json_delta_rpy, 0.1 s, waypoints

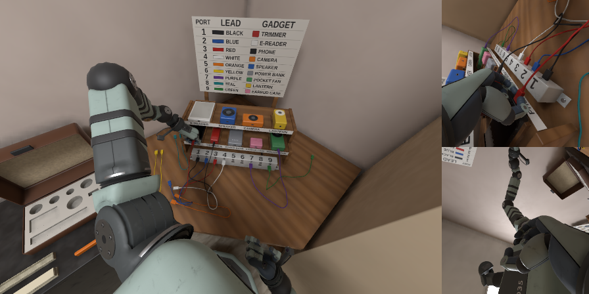R 229 7 1011, 12 1 99, -20 98 1, 14, tips 15 21 91, 14 58 92, 6 36 62, -9 34 55. L 413 477 903, 20 9 -98, -44 90 -1, 3, tips 17 -28 91, 16 -48 92, 6 -38 53, -9 -36 47. Base. Head 40 49. Camera 110 50 1463, 50 42 -76, 64 -77 0

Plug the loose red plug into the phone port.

{"right": {"position": {"x": 0.0, "y": 0.3, "z": 0.0}, "rotation": {"roll": 0.1, "pitch": -0.1, "yaw": 0.1}, "grip": 0.18, "thumb": {"thumb_x": 0.5, "thumb_y": -0.7, "thumb_z": 0.0}, "index": {"index_x": -0.2, "index_y": -0.5, "index_z": -0.1}, "middle": {"middle_x": 0.0, "middle_y": 0.4, "middle_z": -0.4}, "ring": {"ring_x": 0.0, "ring_y": -0.1, "ring_z": -0.5}}, "left": {"position": {"x": 1.8, "y": 2.6, "z": 0.2}, "rotation": {"roll": -0.1, "pitch": 0.2, "yaw": 0.5}, "grip": 0.00, "thumb": {"thumb_x": -0.5, "thumb_y": -3.0, "thumb_z": -1.5}, "index": {"index_x": 0.5, "index_y": 3.5, "index_z": -1.0}, "middle": {"middle_x": 0.0, "middle_y": 0.0, "middle_z": -0.1}, "ring": {"ring_x": 0.0, "ring_y": 0.0, "ring_z": 0.1}}, "base": {"forward": -0.2, "left": 0.2, "turn_left": 0.0}, "head": {"pan": -0.1, "tilt": 0.0}}
